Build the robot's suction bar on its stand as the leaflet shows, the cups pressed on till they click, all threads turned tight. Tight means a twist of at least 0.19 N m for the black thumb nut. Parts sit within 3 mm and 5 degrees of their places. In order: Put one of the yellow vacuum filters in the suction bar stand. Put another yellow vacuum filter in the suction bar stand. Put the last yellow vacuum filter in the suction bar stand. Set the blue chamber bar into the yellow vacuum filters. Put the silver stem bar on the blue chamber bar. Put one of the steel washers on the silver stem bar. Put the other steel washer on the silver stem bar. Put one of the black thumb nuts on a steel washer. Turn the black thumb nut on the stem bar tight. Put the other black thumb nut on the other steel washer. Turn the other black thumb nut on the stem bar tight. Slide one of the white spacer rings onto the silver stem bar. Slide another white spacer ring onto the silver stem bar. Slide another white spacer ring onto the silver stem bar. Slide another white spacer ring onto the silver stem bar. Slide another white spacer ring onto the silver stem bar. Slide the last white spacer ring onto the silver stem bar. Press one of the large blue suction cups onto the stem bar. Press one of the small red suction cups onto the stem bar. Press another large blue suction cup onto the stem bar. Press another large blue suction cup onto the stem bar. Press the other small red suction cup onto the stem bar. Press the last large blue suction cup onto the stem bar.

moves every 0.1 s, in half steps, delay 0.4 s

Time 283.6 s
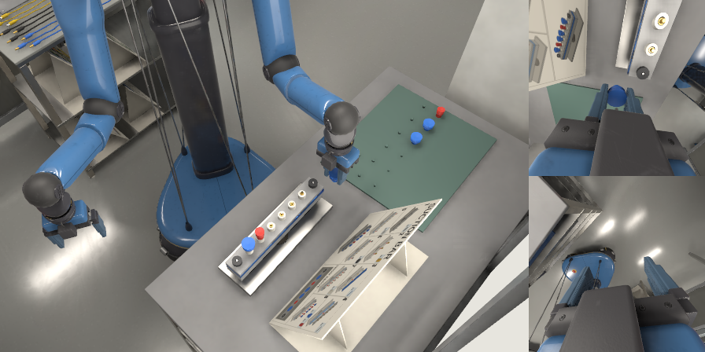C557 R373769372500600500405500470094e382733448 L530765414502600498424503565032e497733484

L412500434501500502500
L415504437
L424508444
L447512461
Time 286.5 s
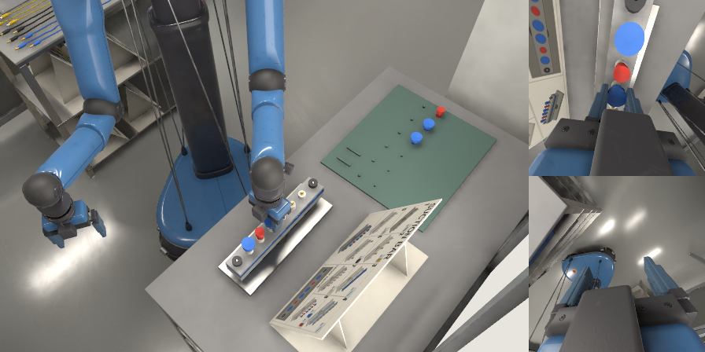C557 R373769372500600500405500470094e382733448 L491773385500600500424500565032e488727464

L500510500
L500516500
L500518500
hold
L500518500
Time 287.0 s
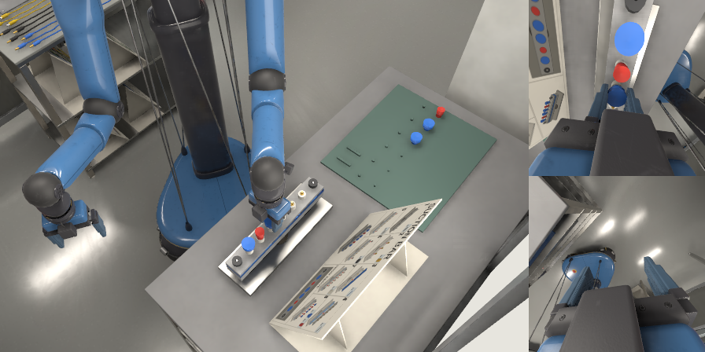C557 R373768372500600500405500470094e382733448 L491773385500600500424500565032e488727464

hold
hold
L500510500
L500502500
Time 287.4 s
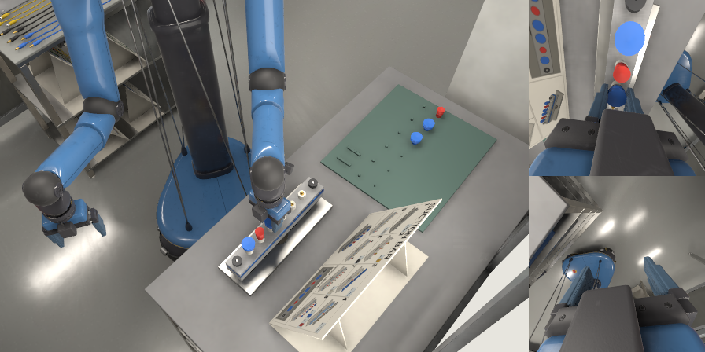C557 R373768373500600500405500470094e382733448 L491773385500600500424500565032e488727464

L498496501
L498492501
hold
hold
hold
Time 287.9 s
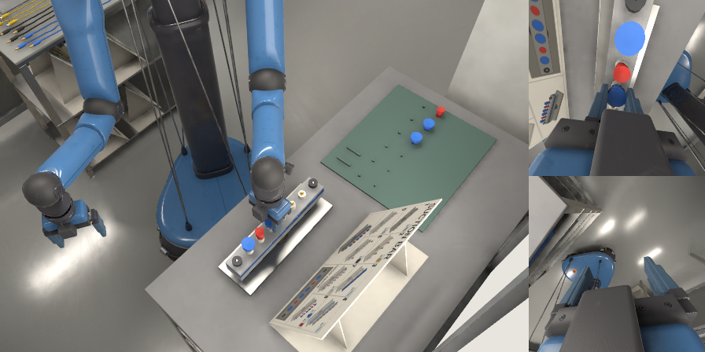C557 R373769372500600500405500470094e381733448 L491773385500600500424500565032e488727464

hold
L498498501
hold
hold
hold
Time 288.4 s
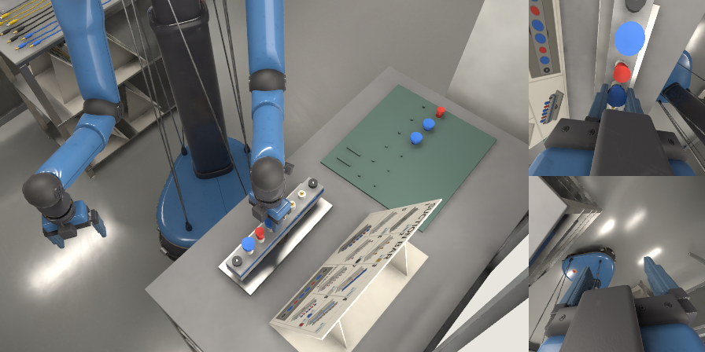C557 R373769372500600500405500470094e381733448 L491773385500600500424500565032e488727464

L500500500
hold
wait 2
L498500501500500500514
hold
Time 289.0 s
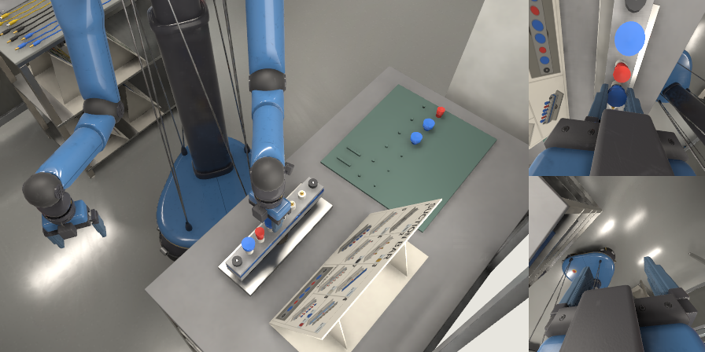C557 R373768372500600500405500470094e382733448 L491773385500600500424500565032e488727464

hold
hold
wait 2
L500494500
L503476501
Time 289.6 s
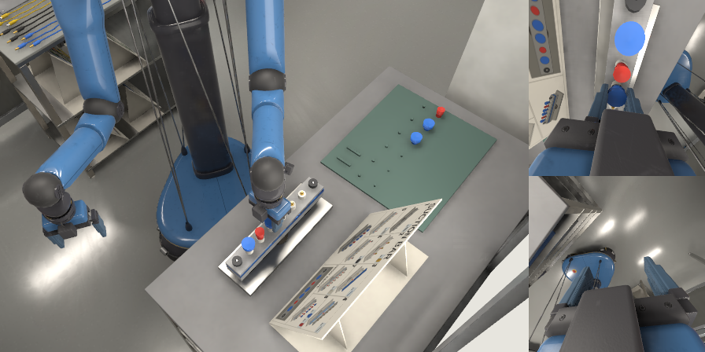C557 R373769372500600500405500470094e382733448 L491773385500600500424500565034e488727464

L504460503
L511462508
L524472519
L545486537
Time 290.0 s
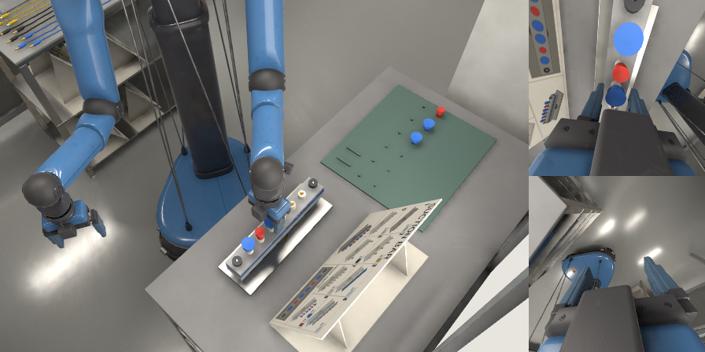C557 R373769372500600500405500470094e381733448 L490772385500600500424500565046e488727464

L567494552
L582498562497500499500
L587500567495500498500
L587500567
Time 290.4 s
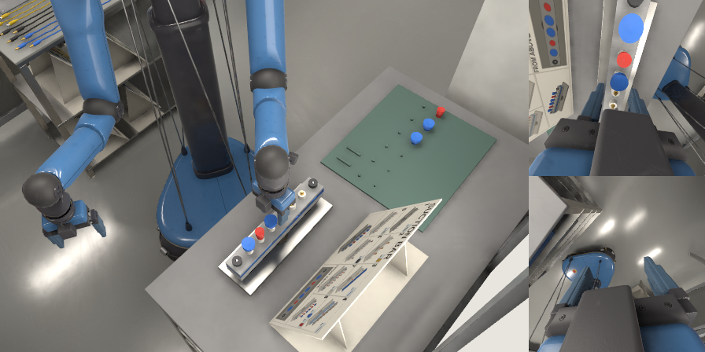C557 R373769372500600500405500470094e381733448 L496765390500600500424500565046e490728466

L587500567496500497500
L587500567
L587500567498500496500
L589500568500500496500
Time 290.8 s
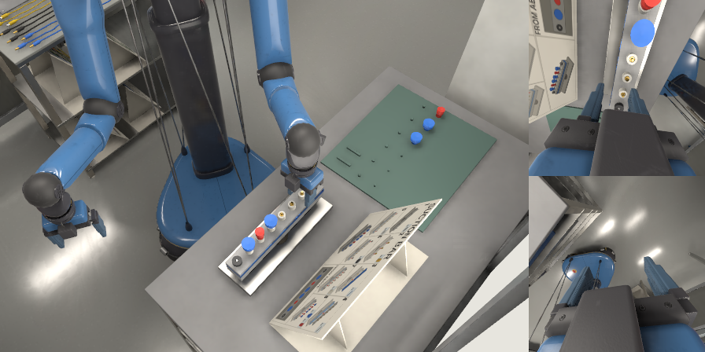C557 R373768372500600500405500470094e381733448 L515764404500600497424502565046e494732478

L589500568
L589500568
L587500568503498496500
L587500568
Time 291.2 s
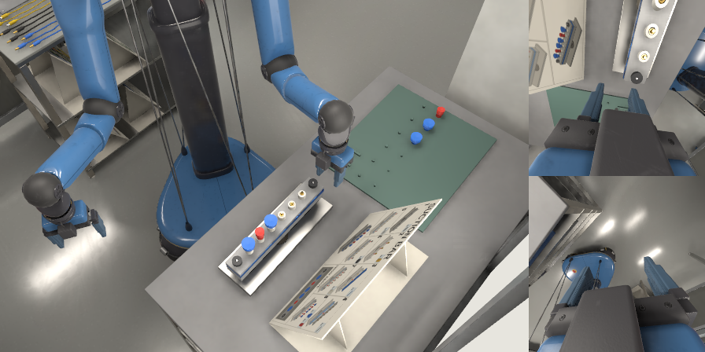C557 R373769372500600500405500470094e381733448 L531764417502600495424505565046e496734485

L587500568504500498500
L589500568
L589500568
L587500568504500500500
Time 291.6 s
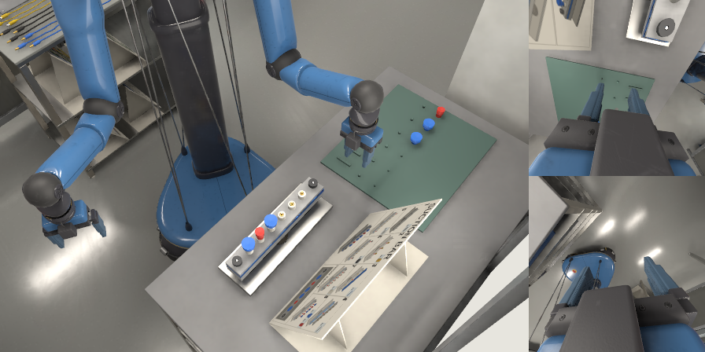C557 R373769372500600500405500470094e381733448 L551764432503600496424505564046e499734490

L587500568505500502500
L587498568505500504500
L587498567505500504500
L577504558
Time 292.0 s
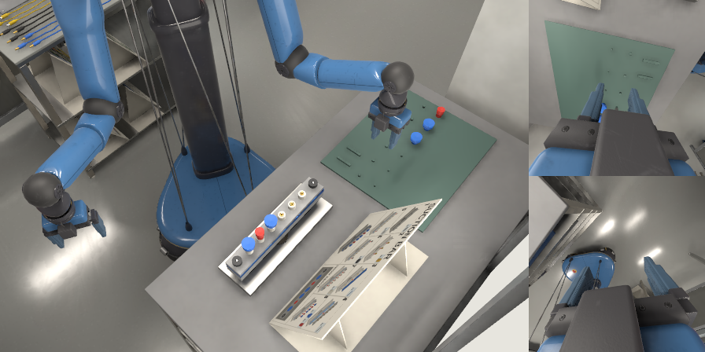C557 R373769372500600500405500470094e381733448 L572765448503600497424504565046e507733491

L565514549
L551540538
L538566527
L523584517
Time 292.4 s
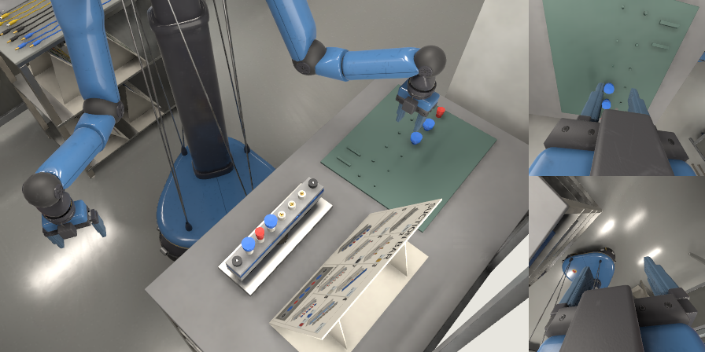C557 R373769372500600500405500470094e381733448 L590765463500600500424500565046e519729491

L511584508
L504566503
L502540499
L500518500
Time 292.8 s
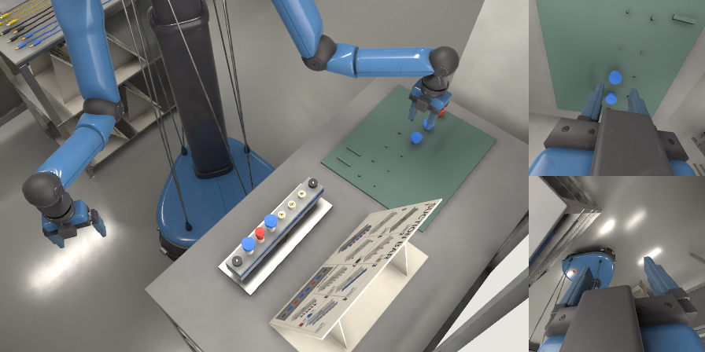C557 R373769372500600500405500470094e381733448 L599778469500600500424500565046e523728493

hold
hold
hold
L500510500
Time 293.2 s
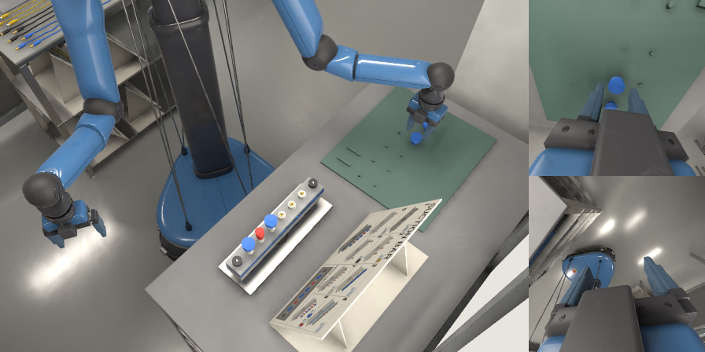C557 R373769372500600500405500470094e381733448 L599788470500600500424500565046e523728493

L500522500
L500530500
L500532500
L500528500
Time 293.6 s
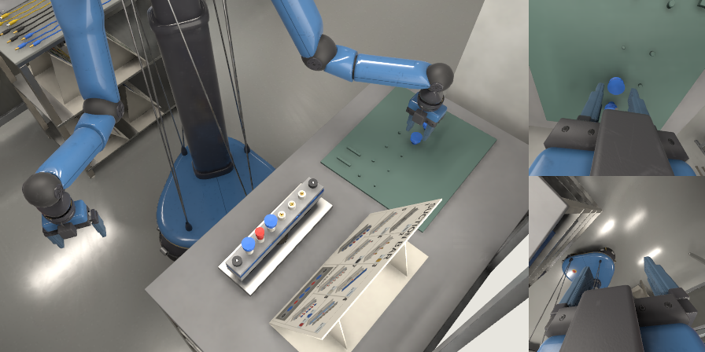C557 R373769372500600500405500470094e381733448 L599788470500600500424500565046e523728493

L500520500
L500510500
hold
hold
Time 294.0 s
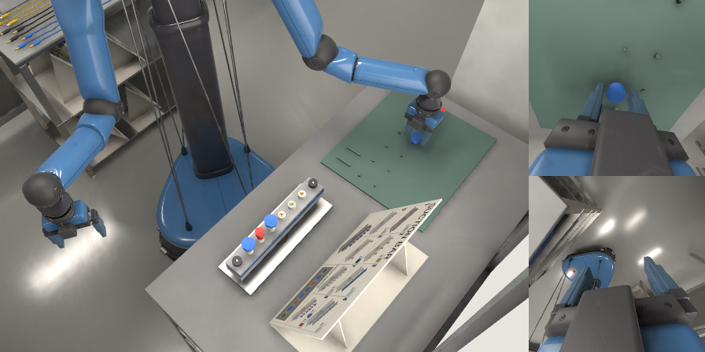C557 R373769372500600500405500470094e381733448 L599795470500600500424500565046e523728493

L500500500498500501460
L500500500498500501460
L500498500500500500460
hold
L500500500500500500466
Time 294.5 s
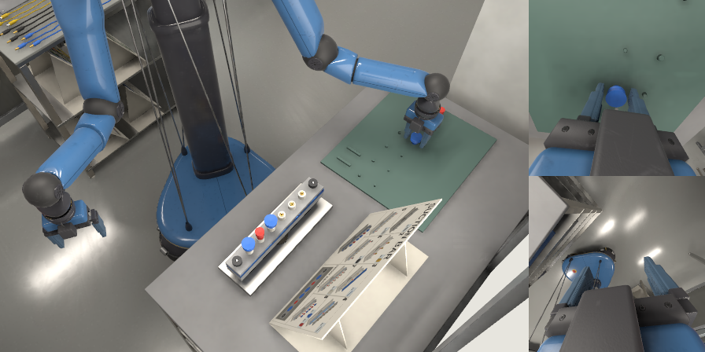C557 R373769372500600500405500470094e381733448 L599797470500600500424500565046e523728493

hold
hold
hold
hold
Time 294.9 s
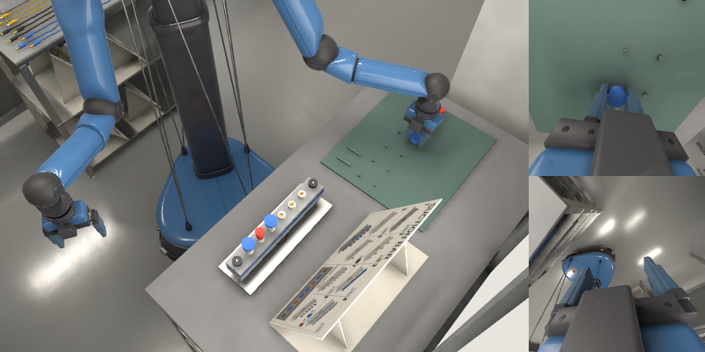C557 R373769372500600500405500470094e381733448 L599797470500600500424500565032e523728493

hold
L500482500
L499460498
L493436495
L482418487
L463414474
L448422462
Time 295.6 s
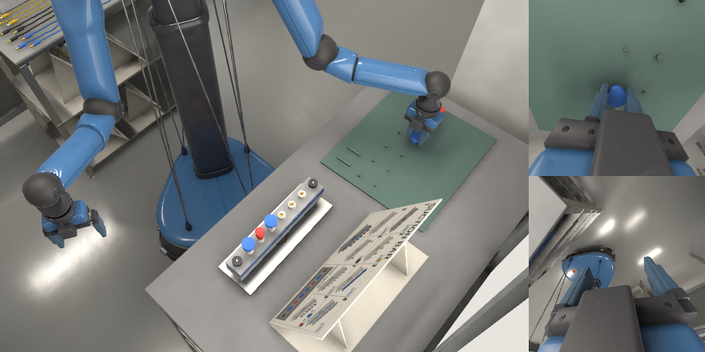C557 R373769372500600500405500470094e381733448 L599793469500600500424500565032e523728493

L435438451
L425452443
L419466439
L415476437499500498500
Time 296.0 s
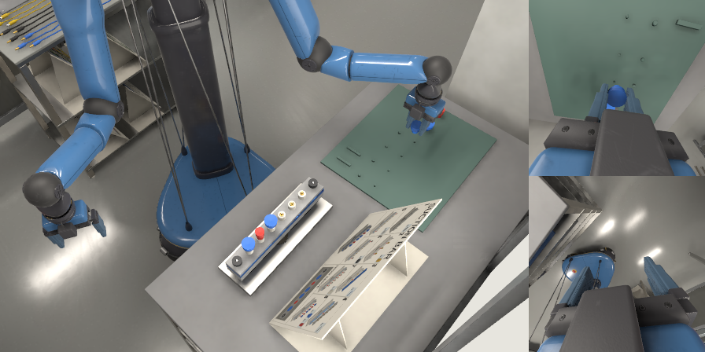C557 R373769372500600500405500470094e382733448 L592775464501600500424501565032e518730492

L414484435496500497500
L414490435495500498500
L414496435495500498500
L413500433
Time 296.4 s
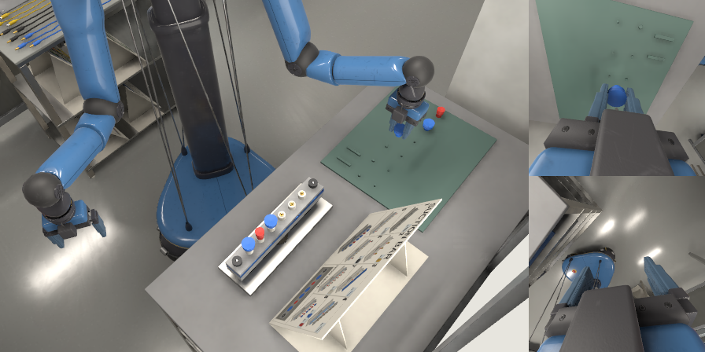C557 R373769372500600500405500470094e381733448 L577767453501600500424501565032e511732491

L412500434
L412500434
L413502436497500504500
L414502435
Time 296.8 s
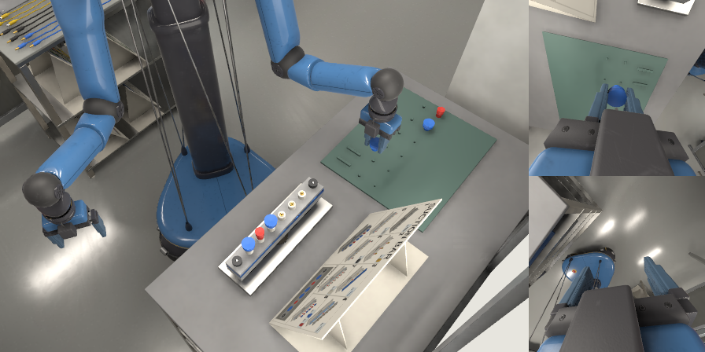C557 R373769372500600500405500470094e382733448 L557765437504600497424505565032e500734491

L413500433
L412500434499500503500
L413500436502500504500
L413500436
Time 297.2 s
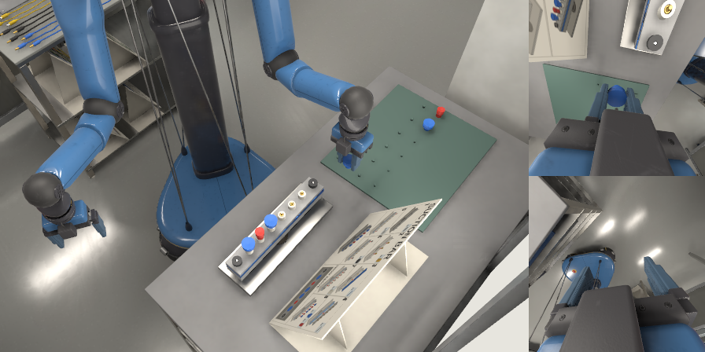C557 R373769372500600500405500470094e382733448 L538765423503600496424505565032e496734489

L413500436502500504500
L413502436505500504500
L419504439
L430508447
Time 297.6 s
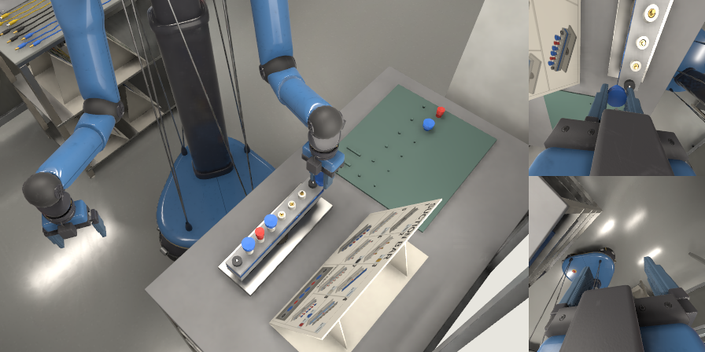C557 R373769372500600500405500470094e381733448 L519765409502600497424503565032e494733482

L450512463
L471514480
L489510492
L499502498500500500500
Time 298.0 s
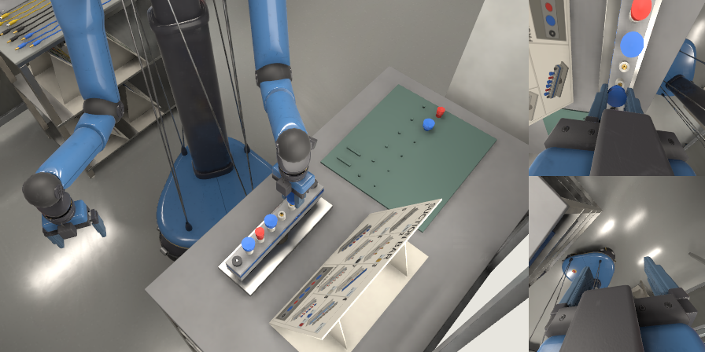C557 R373769372500600500405500470094e381733448 L503766397500600500424500565032e492731474

L500498500
hold
hold
L500500500
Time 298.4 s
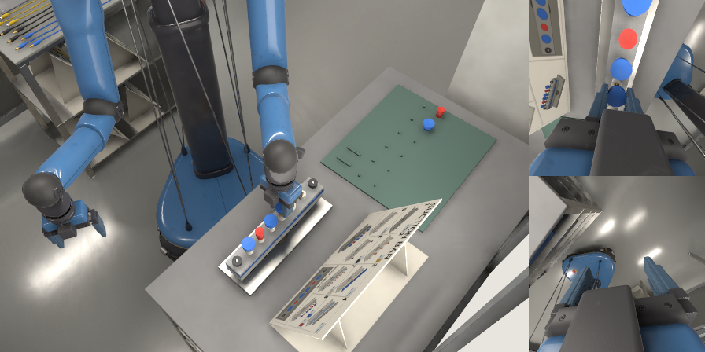C557 R373769372500600500405500470094e381733448 L498768393500600500424500565032e490730471

L500502500
L500504500
L501506502501502502500
L501510502
L500510500500500500500
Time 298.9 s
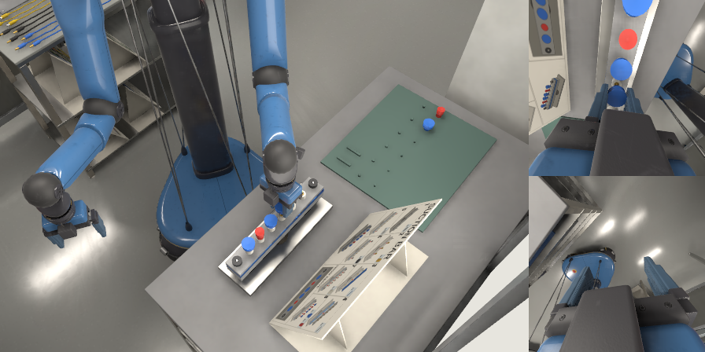C557 R373769372500600500405500470094e381733448 L497768393500600500424500565032e490730471

L500510500
L500510500
L500508500
L500508500
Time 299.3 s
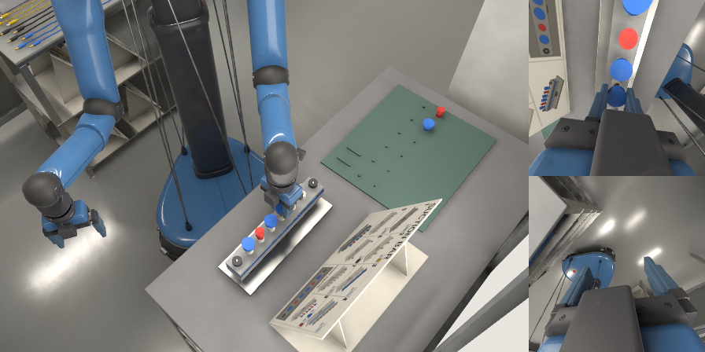C557 R373769372500600500405500470094e381733448 L498770393499600500424499565032e490730471

L498510501
L498510501
L500500500
hold
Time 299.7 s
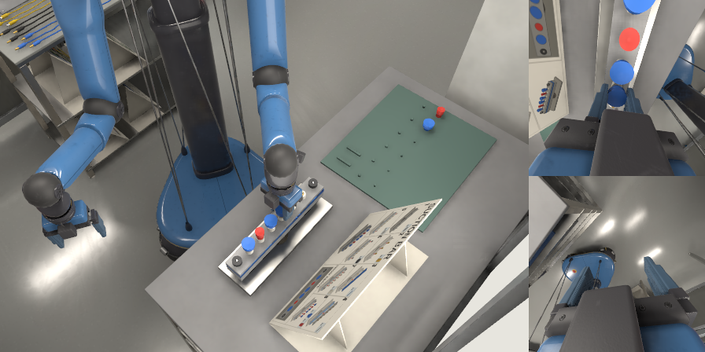C557 R373769372500600500405500470094e381733448 L498772393500600500424500565032e490730471

hold
hold
hold
hold
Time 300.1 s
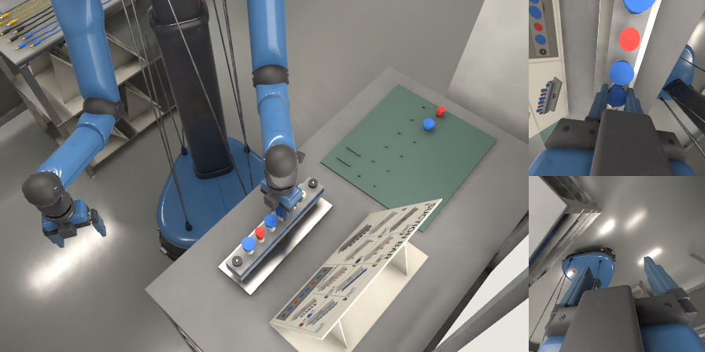C557 R373768373500600500405500470094e382733448 L497773393500600500424500565032e490730471

L501502502
L501508502
L500514500
L500518500
hold
L500518500
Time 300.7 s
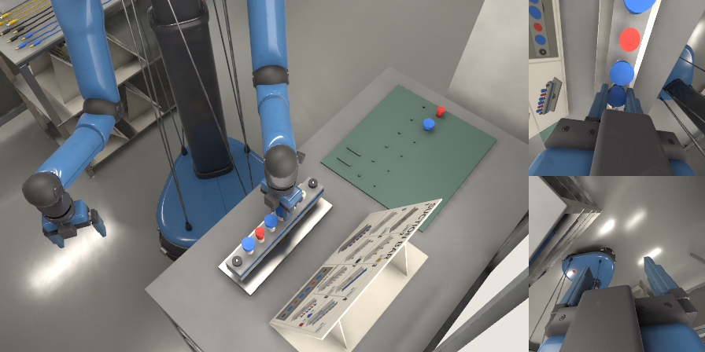C557 R373769372500600500405500470094e381733448 L498773393500600500424500565032e490730471

L501520502
hold
hold
L501512502
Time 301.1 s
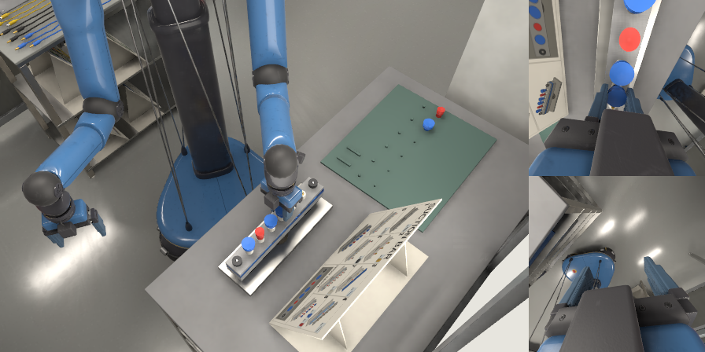C557 R373768373500600500405500470094e382733448 L498773393500600500424500565032e490730471

L501504502
L500498500
L498494501
L498492501
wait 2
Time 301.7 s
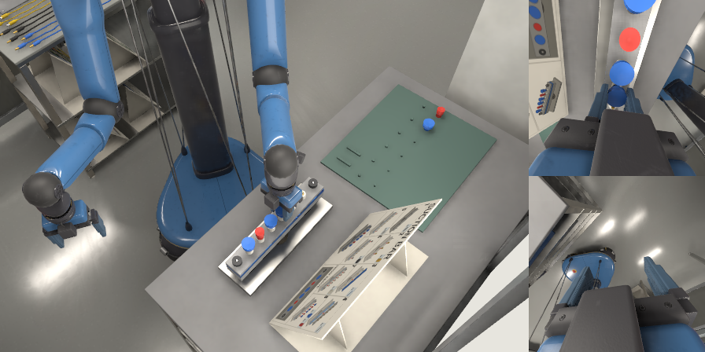C557 R373769372500600500405500470094e381733449 L498773393500600500424500565032e490730471

L499498503
hold
hold
hold
L500498500
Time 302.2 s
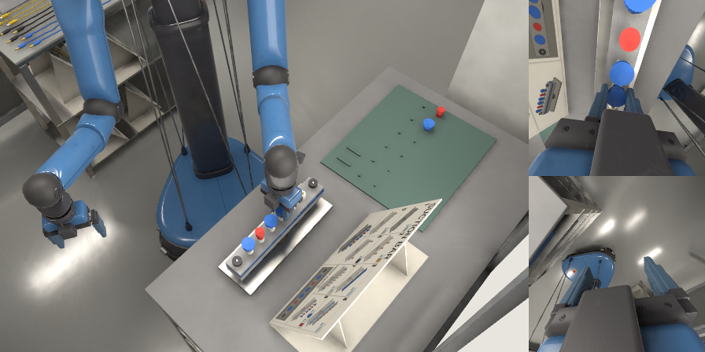C557 R373769372500600500405500470094e381733448 L498773393500600500424500565032e490730472

hold
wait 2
L500500500
hold
hold
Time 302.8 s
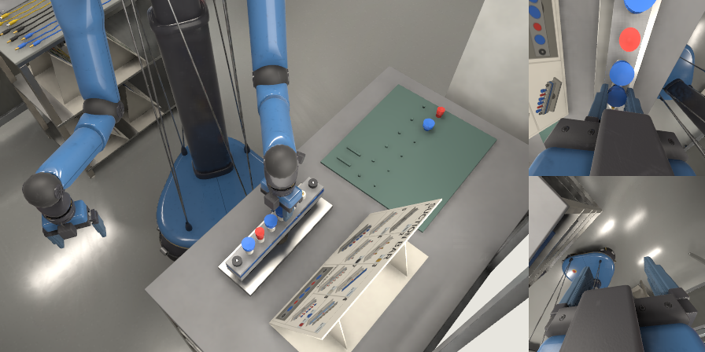C557 R373769372500600500405500470094e381733448 L498773393500600500424500565032e490730471

hold
L500500500500500500514
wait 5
L500496500
L501480502
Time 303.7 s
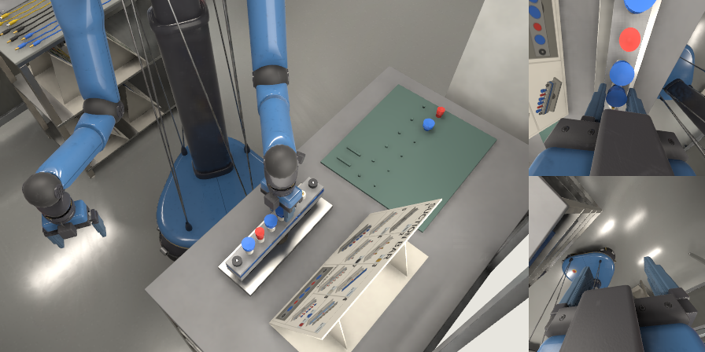C557 R373769372500600500405500470094e381733448 L498773393500600500424500565046e490730471

L501462502
L507462508
L518474515500500500490
L538486532497500499500
L560490547
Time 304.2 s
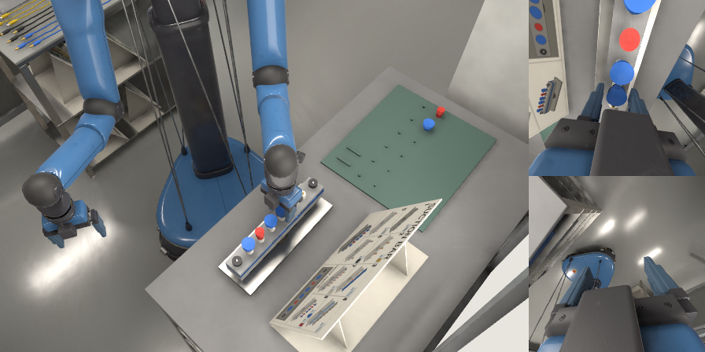C557 R373769372500600500405500470094e382733448 L498771393500600500424500565046e490730471

L574496560495500498500
L579498566494500497500
L582500567
L582500567498500496500
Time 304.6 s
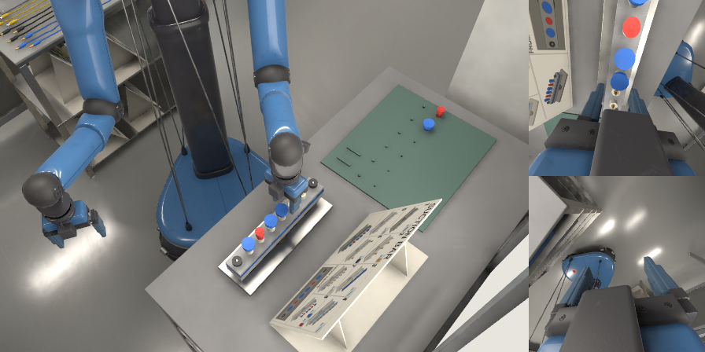C557 R373769372500600500405500470094e381733448 L504765398500600498424501565043e492731475

L582500567
L582500567501500497500
L583500569503500496500
L583500569502500495500
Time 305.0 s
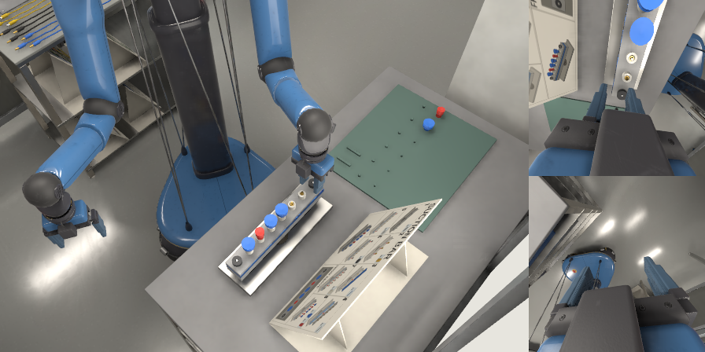C557 R373768373500600500405500470094e382733448 L519764411501600495424504565036e494734484

L583500569
L583500569504500498500
L583500569
L582500567504500498500
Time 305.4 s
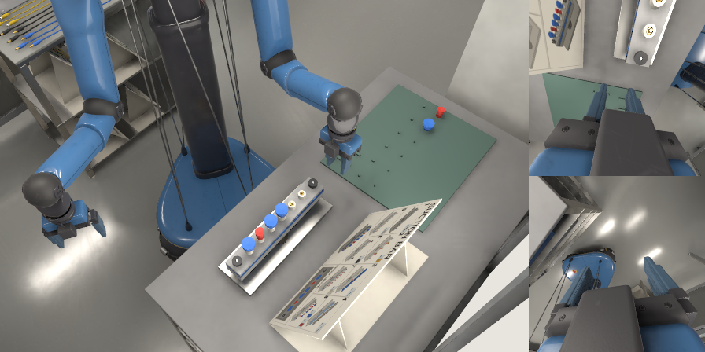C557 R373769372500600500405500470094e381733448 L537764425503600494424506565036e495735491

L583500569
L583500569504500500500
L585500568
L583500569504500500500
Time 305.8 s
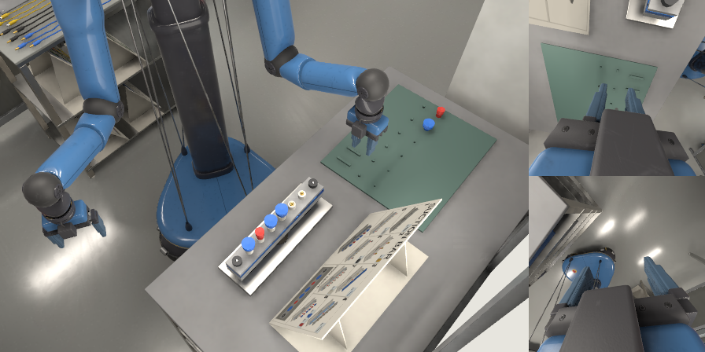C557 R373769372500600500405500470094e381733448 L557764442504600495424506565036e499735494

L583500569504498503500
L582500567505498504500
L582498567505500504500
L583498569
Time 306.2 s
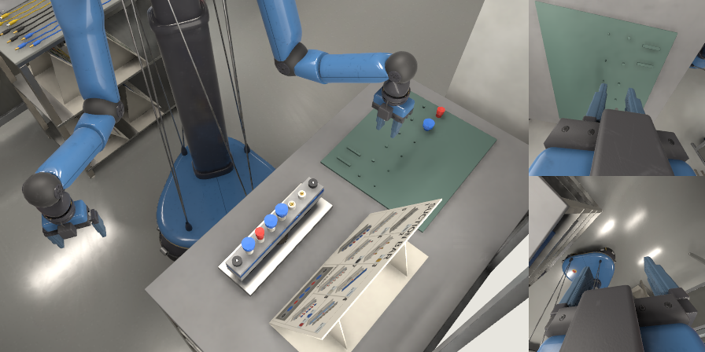C557 R373769372500600500405500470094e381733448 L575765457504600497424504565036e508733494

L583498569501500502500
L582500567
L582508567
L578518564
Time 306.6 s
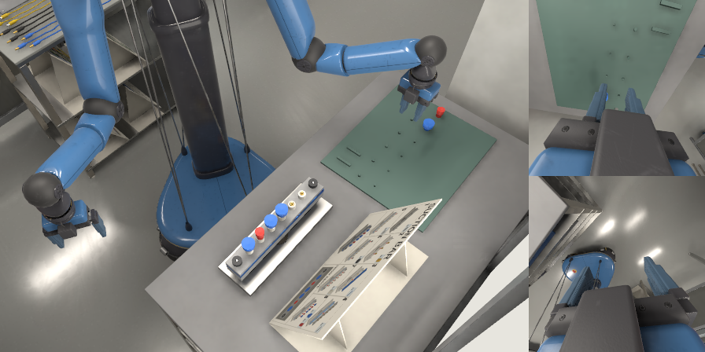C557 R373769372500600500405500470094e381733448 L591765470500600500424500565036e518730494

L569540556
L556562545
L539578529
L522580515501500497500
